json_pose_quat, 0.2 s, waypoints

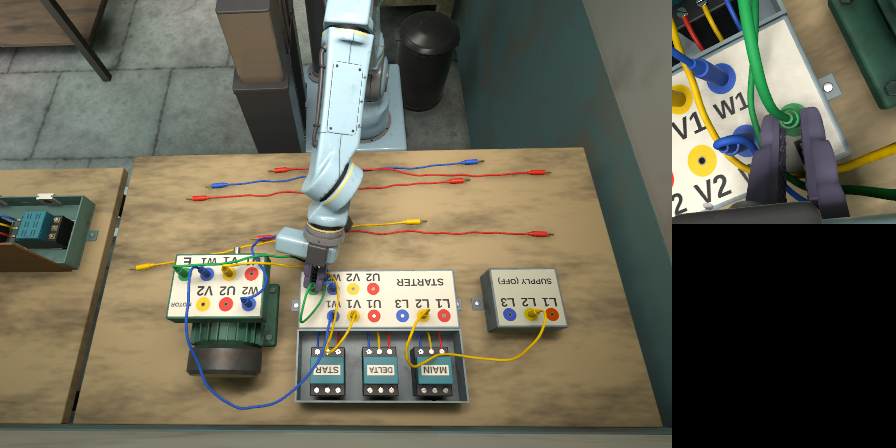R -48 -562 79, -18 -65 -73, -96 26 1, 10. Base. Camera 13 -753 779, -3 40 -92, 100 -1 -4
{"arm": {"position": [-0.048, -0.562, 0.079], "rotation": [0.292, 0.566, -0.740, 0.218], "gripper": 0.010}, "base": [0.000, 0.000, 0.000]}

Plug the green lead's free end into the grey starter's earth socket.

{"arm": {"position": [-0.047, -0.561, 0.080], "gripper": 0.020}}
